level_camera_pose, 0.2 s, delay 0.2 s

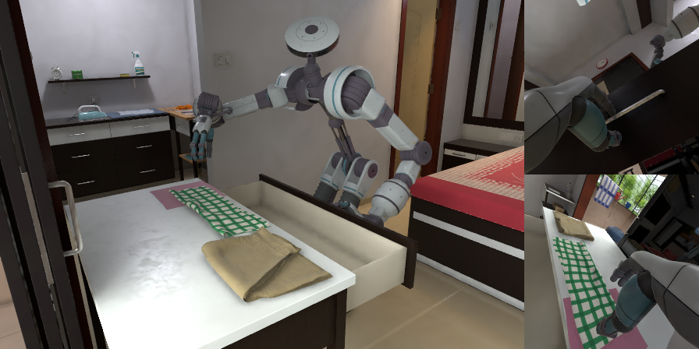R -252 370 1462, -4 98 -18, -20 -18 -96, 90, tips 21 3 153, 30 113 154, 5 113 154. L 264 657 1412, -84 15 -52, 12 99 9, 35, tips 21 -30 153, 30 -86 155, 6 -86 155. Base. Camera 1394, -1 30 95, 100 3 0
R437593616496598482480482404090t500500500i500500500m500500500 L566664603416515448512599509035t500500500i500500500m500500500 B500500500

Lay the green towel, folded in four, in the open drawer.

Ri500499500 L567664603416515448512599509040t500502500i500498500m500497500
